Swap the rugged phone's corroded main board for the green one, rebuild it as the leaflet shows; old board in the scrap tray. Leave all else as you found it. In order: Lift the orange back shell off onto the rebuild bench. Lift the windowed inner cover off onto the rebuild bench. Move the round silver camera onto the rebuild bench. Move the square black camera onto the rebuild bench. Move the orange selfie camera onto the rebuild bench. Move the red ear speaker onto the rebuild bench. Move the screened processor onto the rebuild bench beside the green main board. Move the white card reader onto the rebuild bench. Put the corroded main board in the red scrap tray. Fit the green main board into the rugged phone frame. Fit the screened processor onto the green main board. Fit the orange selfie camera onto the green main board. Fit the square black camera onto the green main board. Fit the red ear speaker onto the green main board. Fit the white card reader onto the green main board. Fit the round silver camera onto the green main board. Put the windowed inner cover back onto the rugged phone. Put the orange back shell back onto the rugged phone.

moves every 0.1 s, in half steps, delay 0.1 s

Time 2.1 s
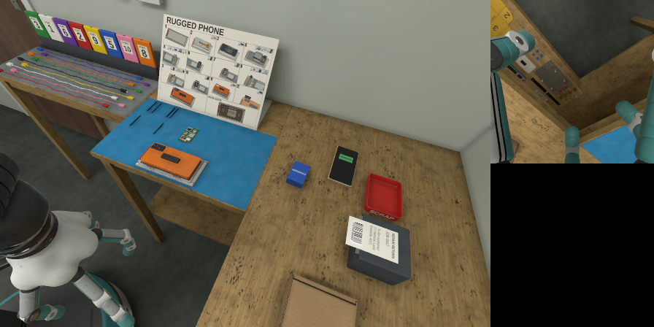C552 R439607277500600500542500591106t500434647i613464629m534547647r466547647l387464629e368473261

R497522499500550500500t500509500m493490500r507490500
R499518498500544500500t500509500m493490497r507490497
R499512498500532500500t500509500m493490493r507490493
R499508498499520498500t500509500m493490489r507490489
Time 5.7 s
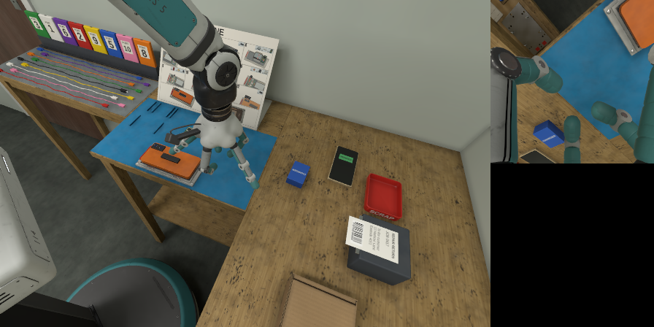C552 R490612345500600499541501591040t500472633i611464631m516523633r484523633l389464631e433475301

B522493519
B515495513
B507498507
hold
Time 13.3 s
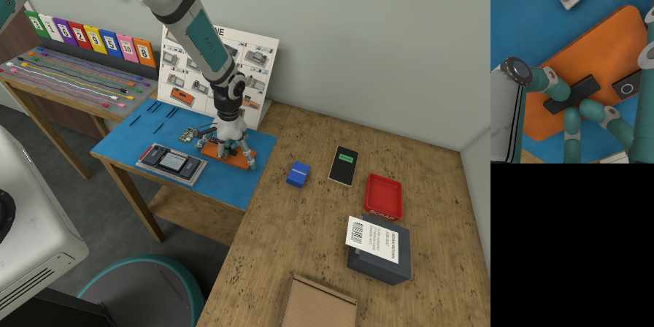C552 R493644379500600500538500593016t500483633i600468640m509513632r491513633l400467640e453499333

Rt500507495m501496498r500496497
R499500498t500503498m501498499r499498499
Rt500499500m499500500r499500500
Rm500501500
Rm501501500r499501500
Rt500498500r499502500
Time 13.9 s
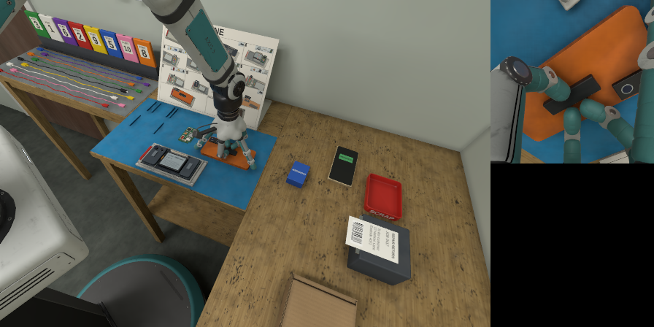C552 R493644379500600500538500593017t500483633i600468640m509513632r491513633l400467640e453499334

Rt500497500m502502500r499503500
Ri503499498m502502500r498503500l497499498
Rt500499500i507498495l493498494
R498490496i506498495r499501500
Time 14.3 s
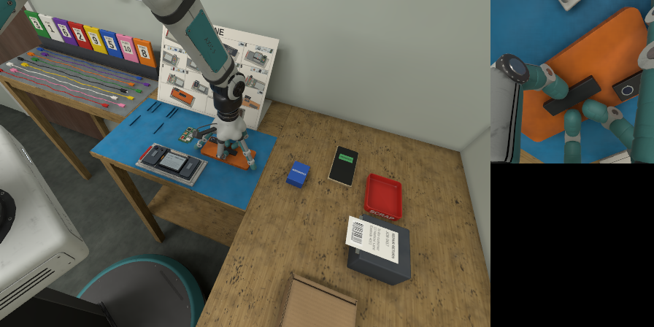C552 R493644379500600500538500593022t500480633i600467640m511515632r489515633l400467640e453499334

R496480497500498500500i505498496l496499497
R484470495500488500500i504499497l490497491
R467466493501474502500
R445472491501458502500i504499496l492498493
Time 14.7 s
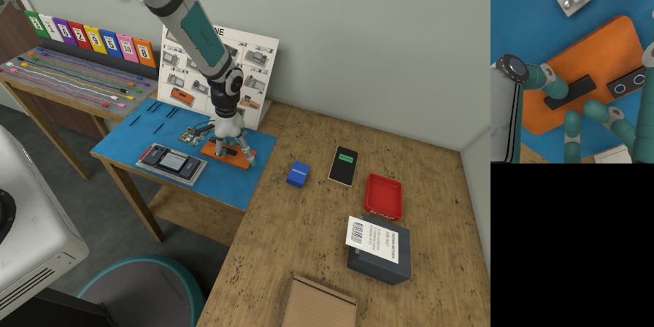C552 R491640379500600500532500595024t500480633i606466635m512516632r488516633l394465635e452496332

R429482490500444500500i504498496
R421492487500438500500l498499498
R417496485500436500500i506498495l496499496
R417498485500434500500
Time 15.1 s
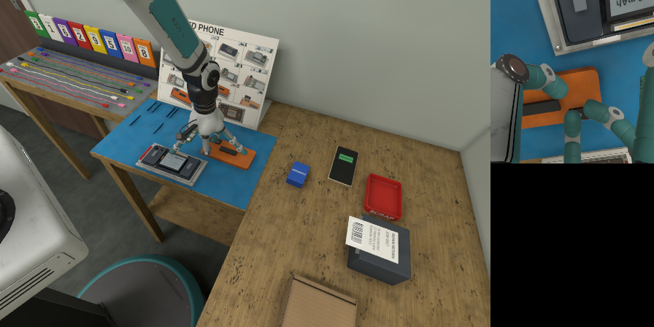C552 R475637377500600500492500600024t500480633i608465634m512516632r488516633l390465632e444490331

R417498485501434502500i504499496l496499496
R416498486501436502500i502499498
R416498486500436500500l498499498
R418498487500436500500
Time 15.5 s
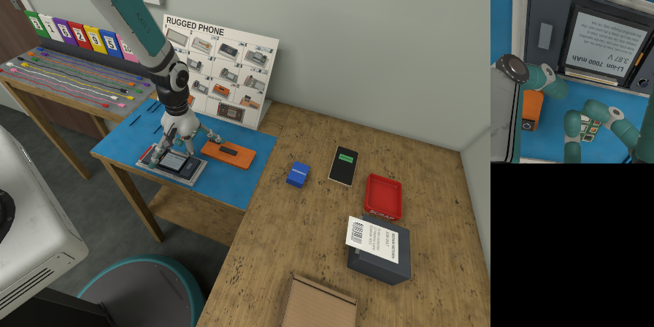C552 R460637375500600500451500587024t500480633i612464630m512516632r488516633l390465632e436485331

R418498487501436502500
R425498487501440502500l496498496
R433498488500446500500
R450498490500460500500l497499497
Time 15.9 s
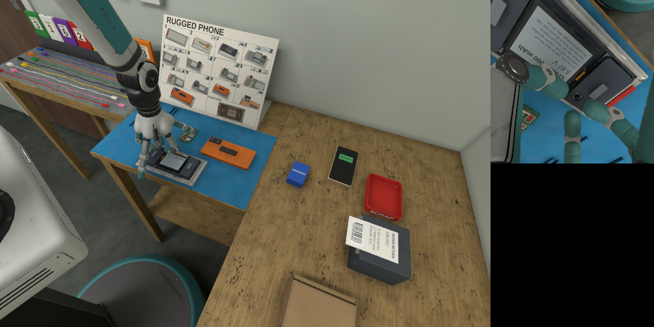C552 R441637372500600500414500552024t500480633i613463629m512516632r488516633l389464631e427482331

R467498493501476502500
R484498495501488502500
hold
hold
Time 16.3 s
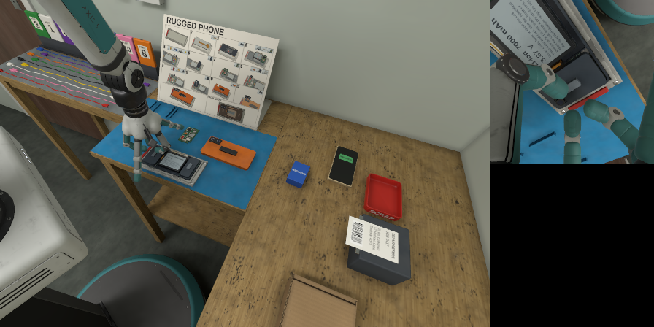C552 R435637371500600500407500537024t500480633i613463629m512516632r488516633l389464631e422481331

R501508497
R501516497
R501522497
R501522497500498500500
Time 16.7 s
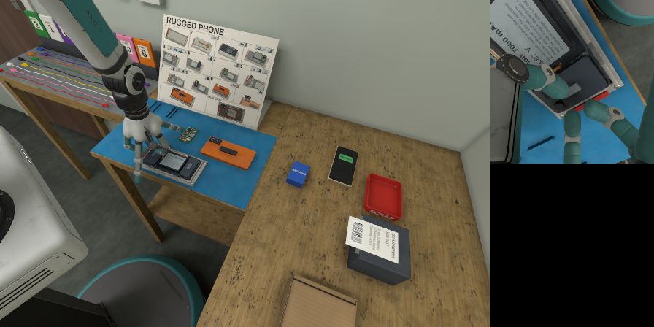C552 R435639371500600500407500537024t500480633i613463629m512516632r488516633l389464631e423482333

R501518497
R502510499500500500500
hold
hold
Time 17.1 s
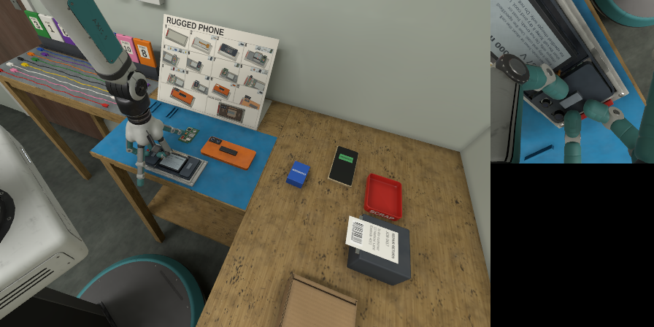C552 R435643371500600500407500536024t500480632i613463629m512516632r489516632l389464631e424485336

Rt500501500m499499500r500498500
Rt500505500m497496500r502496500
hold
Rt500505500m497496500r503496500
Rt500504500m497496500r503496500
Rt500504500m497496500r503496500
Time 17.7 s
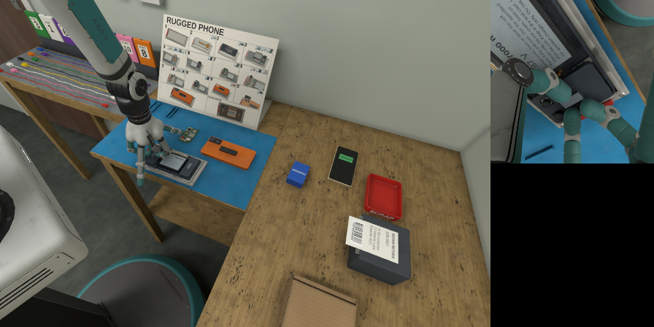C552 R435643371500600500407500536015t500485632i613463629m509512632r491513632l389464631e424485336

Rt500504500m497496500r503496500
Rt500499500m500501500r503496500
Rt500502498m499498498r501499498l499499498
Rt500505496i497501503m497496496r502496496l501500501
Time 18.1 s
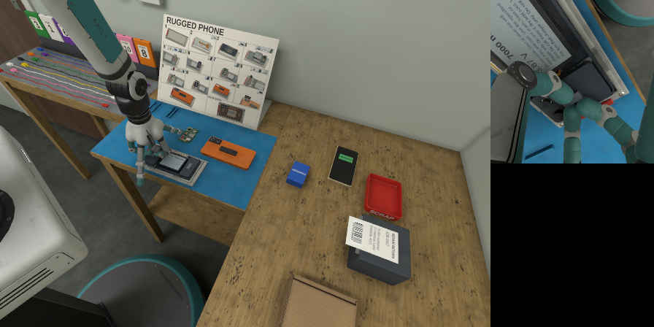C552 R435642371500600500407500536009t500487633i613463629m507510633r493510633l389464631e424485336

R500502496t500508494i494502505m495494495r504494494l504501503
Ri493503506l506502505
Ri494502505l507502505
R501496497i494502505l506502505
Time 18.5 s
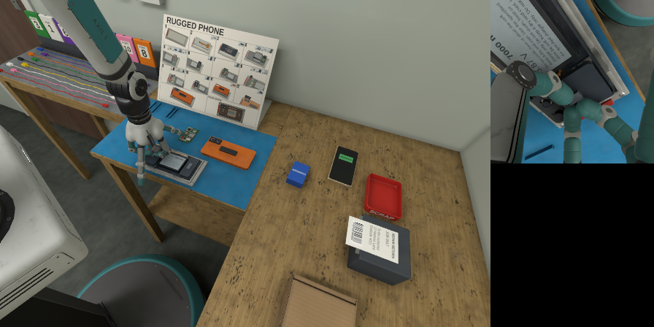C552 R435643371500600500407500536009t500488632i608465634m507510632r493510633l393465634e424485336

R501490497i494502505l506502504
R501486497i494502504l506502504
R498480496t500507495m496493494r504493494l504502502
R499476498l504502503
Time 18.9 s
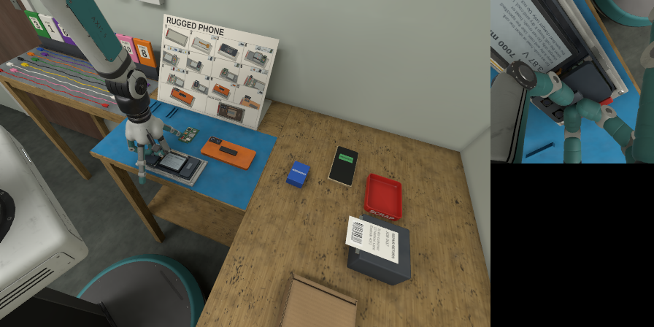C552 R435641371500600500407500536008t500488632i601467639m507510633r493510633l401467640e424484335

R499472498i496501503l505502503
R501482497i494502503m496492494
R501492497i495502503l502500501
Ri499500500l502500501
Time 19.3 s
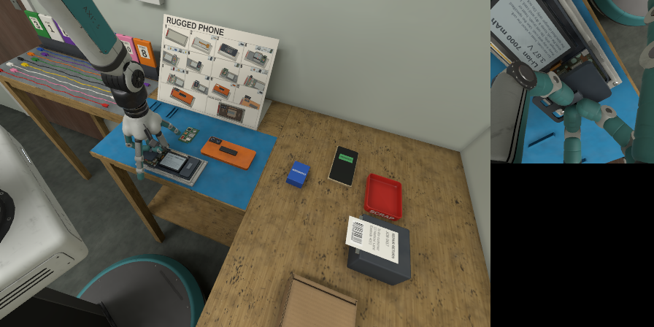C552 R435637371500600500407500536008t500488632i597468642m507510633r493510633l406470643e423481332

Ri498501501
R501498497
R510498493500502500500t500506497m497493495
R523498488500506500500t500505497i498501501r503494495
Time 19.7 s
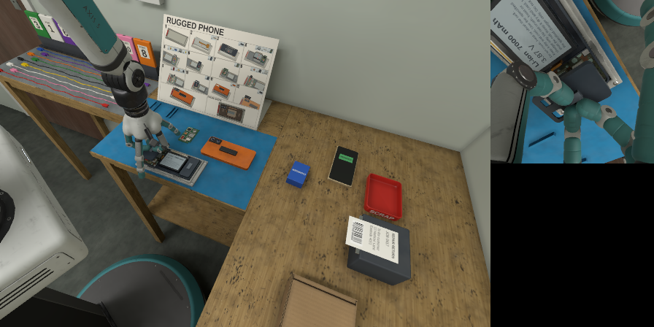C552 R435637371500600500407500536008t500488632i593470644m507510633r493510633l407470644e423481331

R546498480500512500500i498500501m498494495
R566498472500518500500t500505497
R587500463500524500500
R600500458500528500500m498494496r503495496
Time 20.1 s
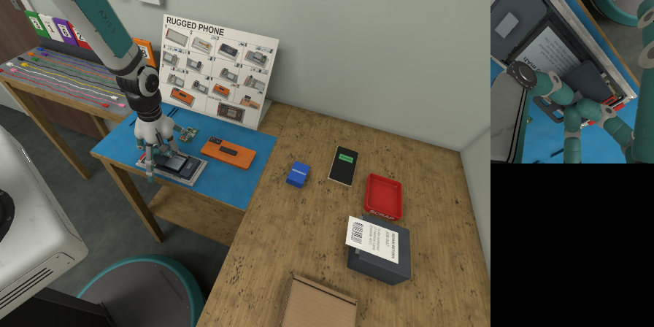C552 R444637368499600500410500544008t500488632i591470645m507510633r493510633l408470644e428481329

R607498455499528498500
R608498456501528497500
R605500456501528497500m499495496r502496496
R602502457499528498500
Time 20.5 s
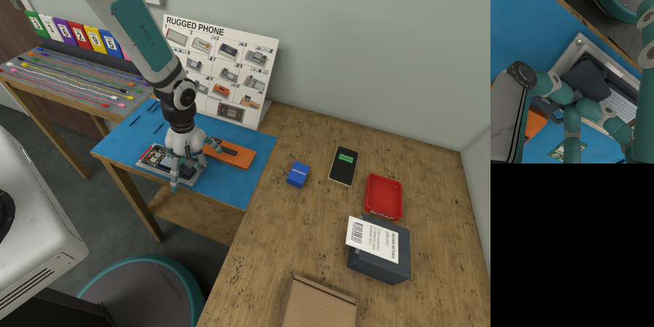C552 R469637358499600500423500563008t500488633i591470645m507510633r493510633l408470644e440482324

R593510462499526498500
R580520467500522500500
R553530476500514500500
R529534487499508498500
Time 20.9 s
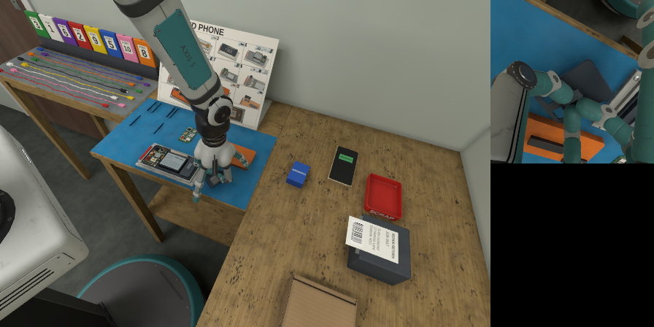C552 R487640350499600500435499576008t500487633i591470645m507509632r493509632l408470644e451486320

R509528495
R501516497
R499506498
Rm498495498r502498499
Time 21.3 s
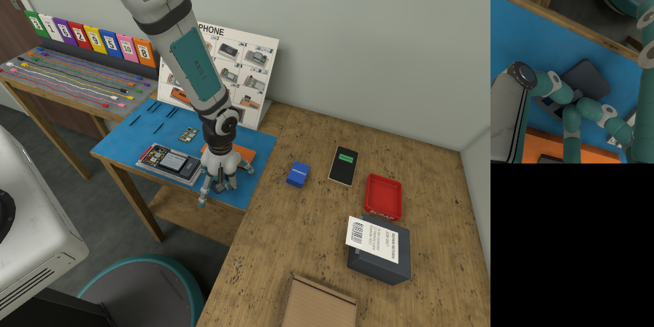C552 R489645350500600500437500577007t500488633i591470645m508510632r494507630l407470644e456491321

hold
hold
Rt500502498m499498498
Rt500499500m500500499r500500499
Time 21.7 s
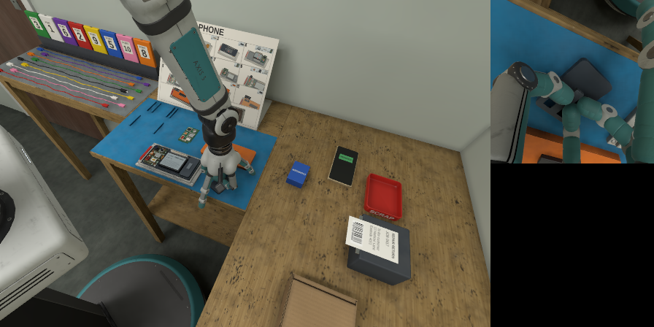C552 R490645350500600500437500577006t500488633i591470645m508510633r494506630l407470644e456491321

Rr499501499
Rt500498500m501501499
Rr499502500
Rt500498500m501502500
Rt500496500m502503500r498504500
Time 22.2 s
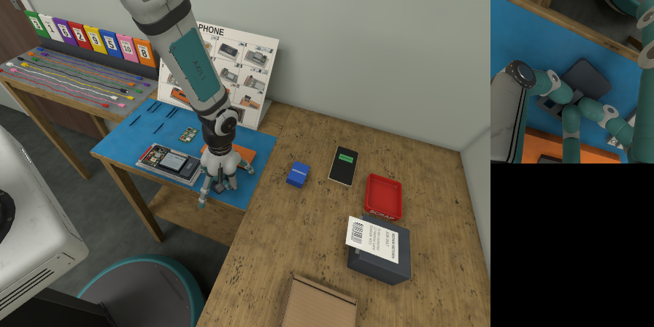C552 R489645350500600500437501577009t500486633i591470645m509511632r493507629l407469644e456491321

Rr498503500
hold
hold
R499496498
R499492498
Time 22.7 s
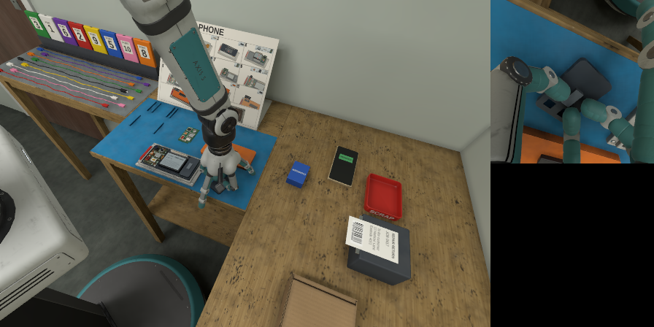C552 R489645350500600500437501577016t500483633i591470645m510513632r492510629l407469644e456491321

R499486498
R499484498i508497495r499501501l492498495
R501486497i513496492m500501501r499502503l488497492
Ri516495489r499503503l485495489
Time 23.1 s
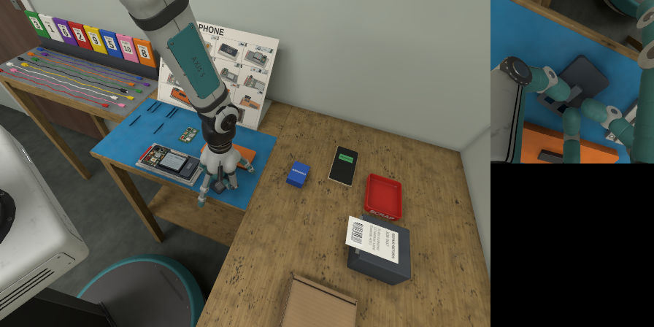C552 R489644350500600499437500577016t500483633i591470645m510513632r492511629l407470644e455489320

Ri513496491r499503502l488496491
Ri511497492r499502501l490497492
Ri507498494l494498495
R497494499t500504500m498497500r502497501l496499497
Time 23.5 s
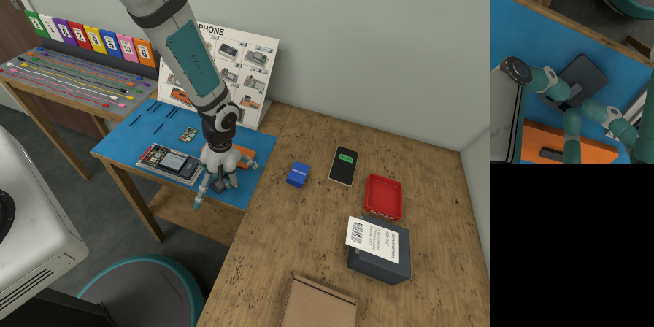C552 R489642350500600499437500577018t500483633i609464633m510514633r490514632l391465633e455489320

R492484502500498500500t500503498m498498498r501499499
R476476510500492500500t500508494i500500499m495493495r505494495l503501503
R455474522500486500500t500502500i503499497m499498500r501498500l501500500
R432480534502480499500t500503498i503499497m498497498r502497498l501500500
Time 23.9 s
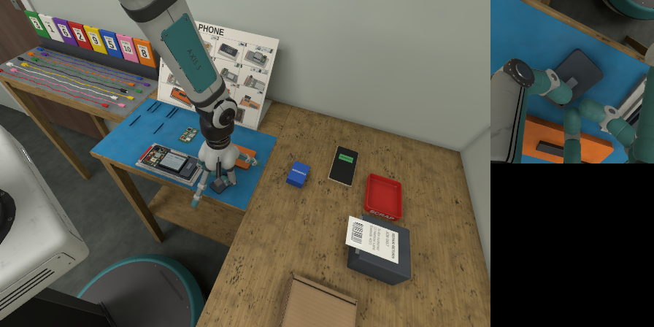C552 R487640351500600499435500576012t500487631i609465633m508511631r492512631l388464630e452487320

R414488543503476501500t500507496i501500499m496495496r504494496l501500501
R403494547501472502500t500499501i504499496m500501501r500501501l496499497
R399496549500470500500t500502500i503499498m498499499r502498499l497499497
R400498551500470500500t500494505i507498493m501504504r499503503l496499496
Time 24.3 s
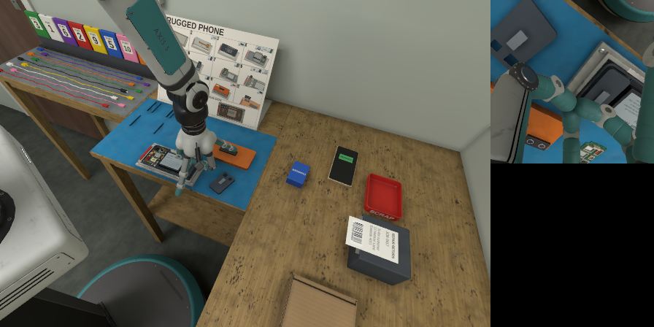C552 R470637360500600500423500564002t500492628i607465634m507507629r493507629l391465633e442483324

R402498550501470502500i504499496l496499496
R408498544501472502500i503499497l496499496
R419498539501476502500t500499501m500501501
R439500530501482502500
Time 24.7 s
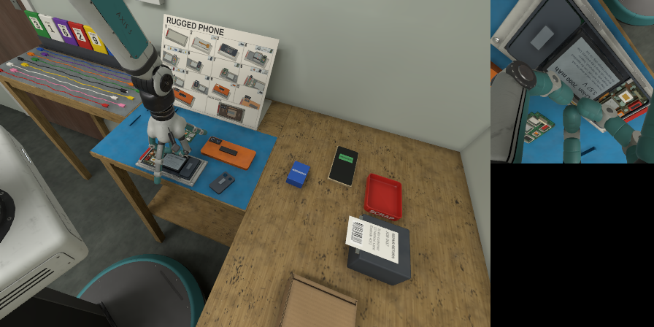C552 R450637371501600500411501546010t500487632i612464630m508510633r492510632l390464632e430482330

R460500519501488502500
R480498509501494502500
hold
R499498498
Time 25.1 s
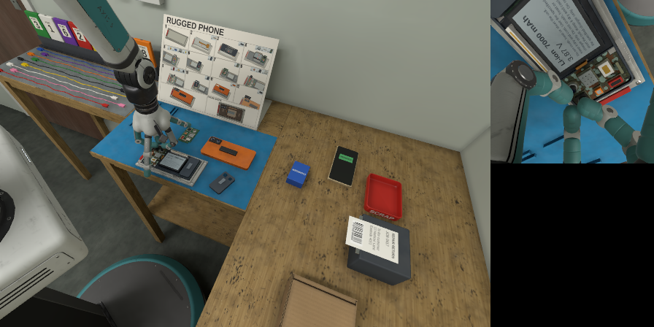C552 R440637375500600500407500537010t500487633i613463629m508511633r492510632l391465632e425483333

hold
hold
R501506497
R502514499
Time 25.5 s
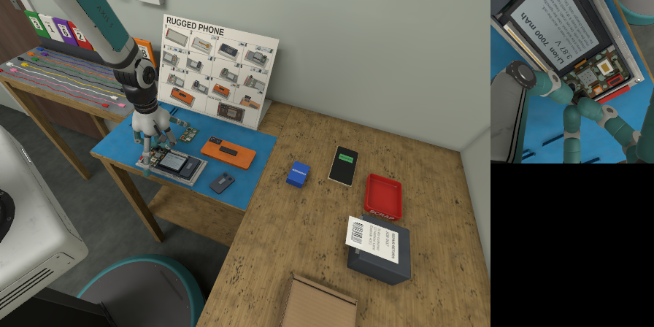C552 R440637376500600500407500536010t500487633i613463629m508511633r492510632l391465632e425483333

R500520500
R499520498
R500516496
R501510497
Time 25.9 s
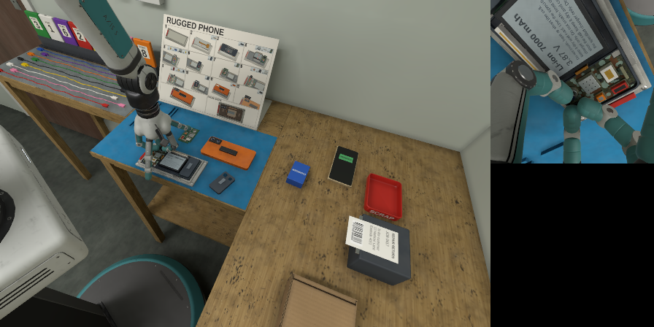C552 R440642376500600500407500537010t500487633i613463629m508511633r492510632l391465632e426486336

hold
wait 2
Rt500503501m498497500r502498501
Rt500504501m497496500r503496501
Rt500504501m497496500r503496500
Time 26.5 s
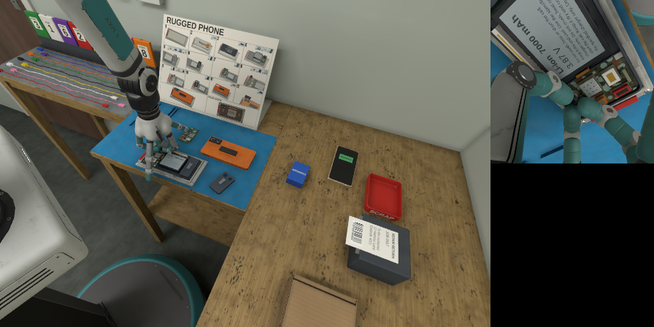C552 R440643376500600500407500537009t500488632i613463629m508510633r492510633l391465632e426487337

Rt500501500m496495500r504495500
Rt500502498i499500501m498498497r502499497l497499497
Rt500504497i495502505m497497496r503498496l500500499
R501498497i494502505l502501502
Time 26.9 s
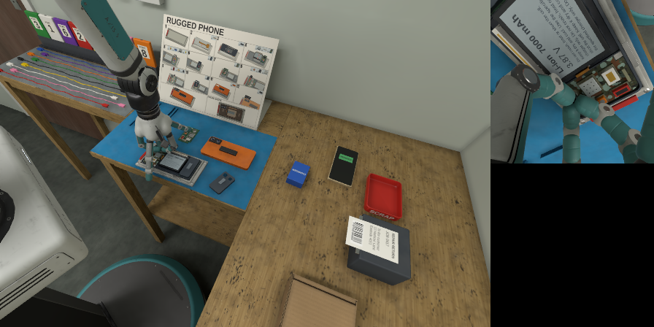C552 R440642376500600500407500537003t500490633i613463629m506507635r494507634l391465632e426486337

R501490497t500503497i494502505m498498497r502499498l503501503
R501480497t500503497i494502505r502498498l503501502
R499468498i494502505m497497497l504501503
R499470498t500503498i494502505l505501503
